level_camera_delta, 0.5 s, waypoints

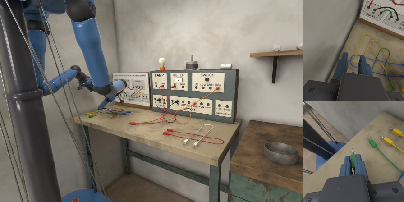R -381 285 1167, -71 67 -22, -30 0 95, 12. L -483 184 1350, 26 73 62, 92 0 -39, 26. Base. Camera 373, -1 22 98, 100 5 0

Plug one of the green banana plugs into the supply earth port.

R580489485500560501488 L500500500 B500500500
